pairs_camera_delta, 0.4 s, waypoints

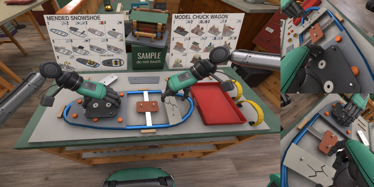R 143 26 475, 0 64 77, -100 5 -4, 46, tips 15 5 120, 16 90 122, 6 43 78, -10 40 66, -21 39 60. L -165 58 476, -1 63 77, -100 4 -5, 96, tips 15 23 117, 21 -119 116, 4 -118 119, -13 -118 115, -28 -110 98. Base. Head -3 43. Camera 1278, 1 -63 -78

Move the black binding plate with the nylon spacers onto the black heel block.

R: position x=+0 y=+0 z=+0 grip=+50 thumb thumb_x=+1 thumb_y=-17 thumb_z=+3 index index_x=+8 index_y=+16 index_z=+2 middle middle_x=+0 middle_y=+58 middle_z=+48 ring ring_x=+0 ring_y=+0 ring_z=+0 little little_x=-1 little_y=+0 little_z=-1 | L: position x=+0 y=+0 z=+0 thumb thumb_x=-1 thumb_y=-14 thumb_z=+5 index index_x=+0 index_y=+3 index_z=+2 middle middle_x=+0 middle_y=+6 middle_z=+2 ring ring_x=+0 ring_y=+4 ring_z=+2 | base forward=+0 left=+0 turn_left=+0.0
